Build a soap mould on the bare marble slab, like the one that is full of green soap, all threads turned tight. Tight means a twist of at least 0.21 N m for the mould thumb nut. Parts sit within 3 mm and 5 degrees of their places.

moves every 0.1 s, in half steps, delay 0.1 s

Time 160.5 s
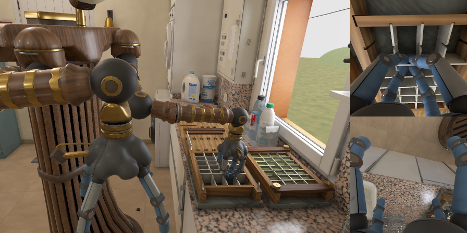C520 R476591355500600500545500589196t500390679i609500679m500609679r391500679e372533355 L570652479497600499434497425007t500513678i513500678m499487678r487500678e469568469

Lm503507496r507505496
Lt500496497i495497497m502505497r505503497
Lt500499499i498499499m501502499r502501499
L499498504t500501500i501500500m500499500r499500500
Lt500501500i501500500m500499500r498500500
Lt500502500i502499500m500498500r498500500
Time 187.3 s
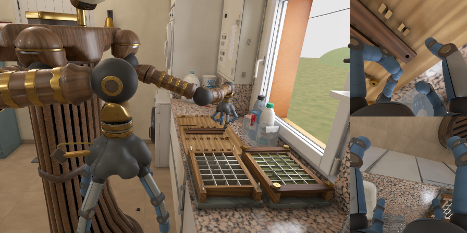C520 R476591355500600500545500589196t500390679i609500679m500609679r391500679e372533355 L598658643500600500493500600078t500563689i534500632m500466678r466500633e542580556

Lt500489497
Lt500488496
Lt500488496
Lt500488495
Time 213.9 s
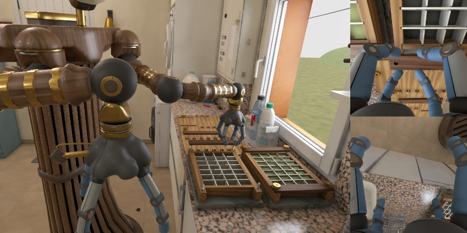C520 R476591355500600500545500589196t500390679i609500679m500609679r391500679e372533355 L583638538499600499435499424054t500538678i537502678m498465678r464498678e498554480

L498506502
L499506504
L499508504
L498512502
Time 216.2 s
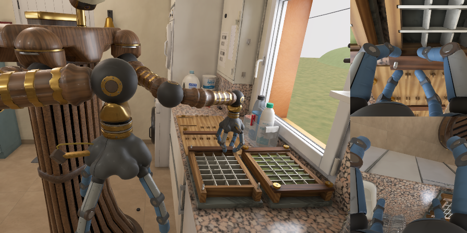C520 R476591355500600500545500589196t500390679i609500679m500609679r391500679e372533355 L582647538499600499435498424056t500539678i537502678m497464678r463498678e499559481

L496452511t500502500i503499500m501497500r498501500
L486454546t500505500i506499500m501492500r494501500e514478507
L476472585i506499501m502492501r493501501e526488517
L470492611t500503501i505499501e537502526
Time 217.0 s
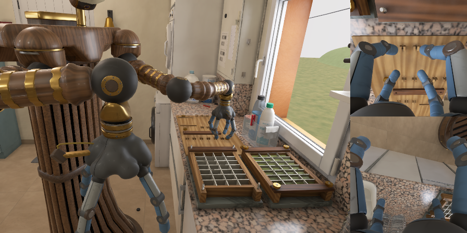C520 R476591355500600500545500589196t500390679i609500679m500609679r391500679e372533355 L575640566499600499435498424072t500546679i545500679m499455679r455499679e509556489

L466508619502498500500e552520556
L466510621e553520562
L466510621e555520570
L466510621e554520576
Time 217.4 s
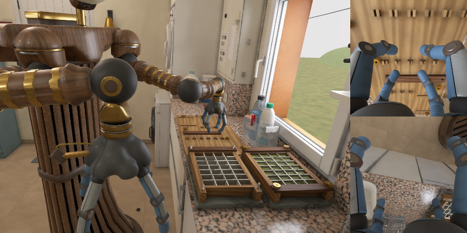C520 R476591355500600500545500589196t500390679i609500679m500609679r391500679e372533355 L568642592500600499436499423072t500546679i546500679m500454679r454500679e521560501

L466510619502500500500e548522575
L467510616e545522580
L468508610e541518581
L473506588e532512567
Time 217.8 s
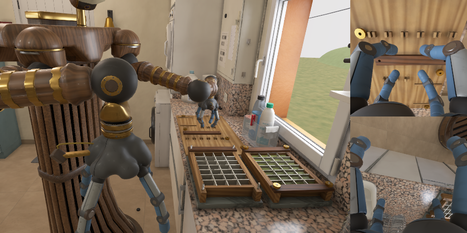C520 R476591355500600500545500589196t500390679i609500679m500609679r391500679e372533355 L561644617500600499436499423072t500546679i546500679m500454679r454500679e533564519

L481504562
L491502533
L496500511
hold
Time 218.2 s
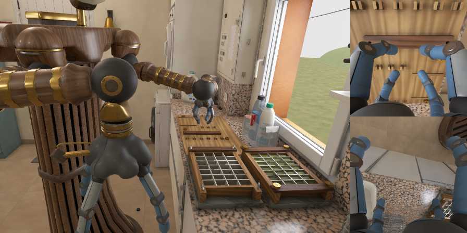C520 R476591355500600500545500589196t500390679i609500679m500609679r391500679e372533355 L557645632500600499436499423072t500546679i546500679m500454679r454500679e539566531

hold
hold
hold
L499508488
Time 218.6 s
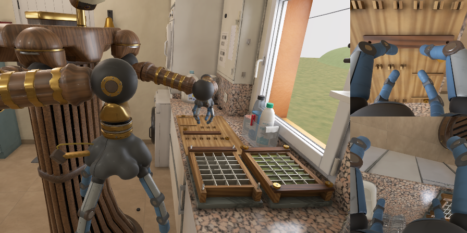C520 R476591355500600500545500589196t500390679i609500679m500609679r391500679e372533355 L557645632500600500436500423072t500546679i546500679m500454679r454500679e538566531

L501518475
L500536473
L500550482
L498558492e490526492
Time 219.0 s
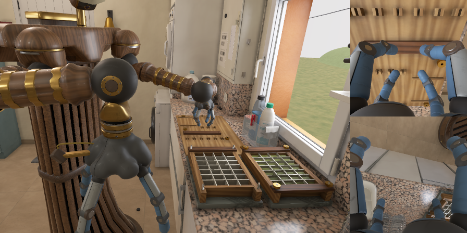C520 R476591355500600500545500589196t500390679i609500679m500609679r391500679e372533355 L557649627500600500436500423072t500546679i546500679m500454679r454500679e536568527

L500554500
L498544502
L498532502
L498524502
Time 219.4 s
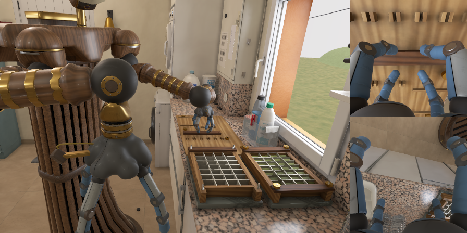C520 R476591355500600500545500589196t500390679i609500679m500609679r391500679e372533355 L557661626499600500436500423072t500546679i546500679m500454679r454500679e535574527

L498520502
L498512502
hold
Li501500500
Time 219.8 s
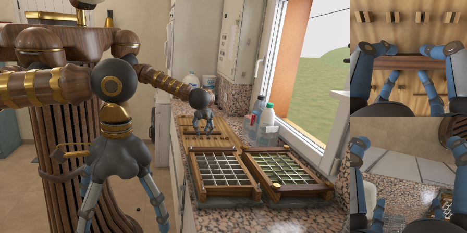C520 R476591355500600500545500589196t500390679i609500679m500609679r391500679e372533355 L557665626500600500436500423072t500546679i545500679m500454678r454500679e534576527

hold
Lt500497500i498500500m500502500r502500500
Lt500495500i496500500m500504500r504500500
hold
Lt500495500i496500500m500504500r504500500
Lt500495500i496500500m500504500r504500500
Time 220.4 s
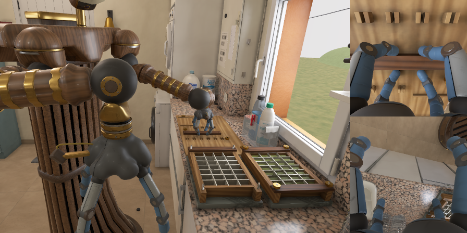C520 R476591355500600500545500589196t500390679i609500679m500609679r391500679e372533355 L557665626500600500436500423065t500542679i542500678m500457678r457500678e534576527

Lt500495500i496500501r504500501
Lt500498499i496500500m500504500r504500500
Lt500498499i498500499m500502499r502500499
L498506502t500495498i494499497m500506498r507500497
Lt500493498i492499497m501508497r509500497
L498502502
L498486502r507502498
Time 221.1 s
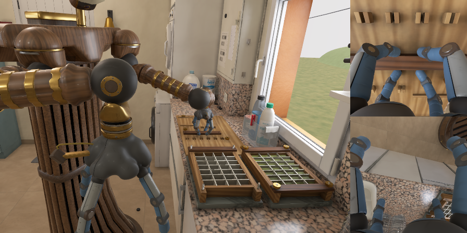C520 R476591355500600500545500589196t500390679i609500679m500609679r391500679e372533355 L557665626500600500436500423058t500539679i538501678m499461678r461499678e534576527

L500466498i494498498
L501448469r506504498e492464463
L502440438e479454435
L502442411e462460414
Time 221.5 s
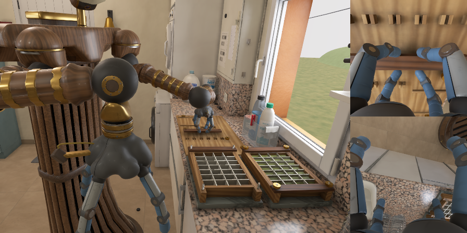C520 R476591355500600500545500589196t500390679i609500679m500609679r391500679e372533355 L557659623500600500436500423057t500538679i538501678m499461678r461498678e534572524

L503450397e450466409
L504456392e445464410
L505460394i494497498m503506498r507505498e439466413
L505464394e434468417
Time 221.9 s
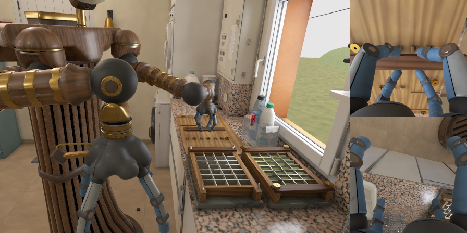C520 R476591355500600500545500589196t500390679i609500679m500609679r391500679e372533355 L558647601500600501436501423057t500538679i538501678m499461678r461498678e523564505

L506466392e431468423
L506468392498502500500e431468432
L508468391e428468434
L508474391t500495498i494496498r507505497e427478443
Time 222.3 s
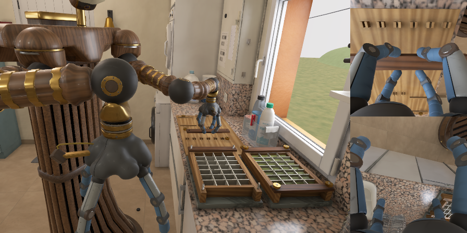C520 R476591355500600500545500589196t500390679i609500679m500609679r391500679e372533355 L559640577500600500436501424057t500538679i538501678m499461678r461499678e508557488

L508478390e426478447
L508486390e428482453
L507490388e429486459
L507492388e430488463
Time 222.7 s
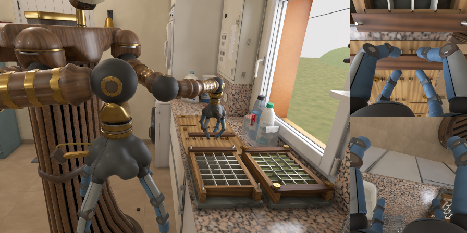C520 R476591355500600500545500589196t500390679i609500679m500609679r391500679e372533355 L561635552500600501435501424057t500538679i538501678m499461678r462499678e491552476

L505494388e436492470
L507496388e441496475
L507498388i494495498m504506498r507506498e448490479
L507498388
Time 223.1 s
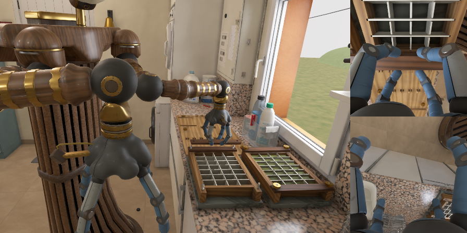C520 R476591355500600500545500589196t500390679i609500679m500609679r391500679e372533355 L562634527500600501435500424057t500538679i538501678m499461678r462499678e477550469

L507498388
L507496388e462498488
L507498388e472498492
L507498388498502500500e478502495
